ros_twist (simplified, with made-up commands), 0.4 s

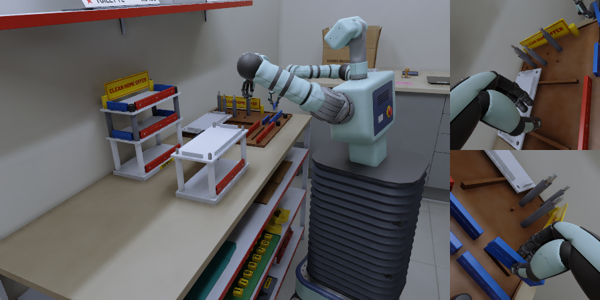R 585 -224 961, 0 0 -100, 93 37 0, 6, tips 12 29 105, 18 47 106, 3 49 105. L 543 79 1080, 7 4 -100, -91 42 -5, 18, tips 13 -24 105, 18 -55 106, 4 -54 106. Base. Camera -417 1348 1507, 61 -68 -40, -76 -65 -5

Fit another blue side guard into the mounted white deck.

right_twist: {linear: {x: -0.050, y: -0.071, z: 0.123}, angular: {x: 0.00, y: -0.01, z: 0.64}}
right_gripper: {position: 0.000}
right_thumb: {thumb_x: 0.003, thumb_y: 0.001, thumb_z: -0.001}
right_index: {index_x: -0.001, index_y: 0.004, index_z: 0.001}
right_middle: {middle_x: 0.000, middle_y: 0.000, middle_z: 0.000}
left_twist: {linear: {x: 0.027, y: -0.194, z: -0.123}, angular: {x: -0.07, y: 0.06, z: 0.70}}
left_gripper: {position: 0.018}
left_thumb: {thumb_x: 0.000, thumb_y: 0.000, thumb_z: 0.000}
left_index: {index_x: 0.000, index_y: 0.000, index_z: 0.000}
left_middle: {middle_x: 0.000, middle_y: 0.000, middle_z: 0.000}
cmd_vel: {linear: {x: 0.000, y: 0.000}, angular: {z: 0.000}}
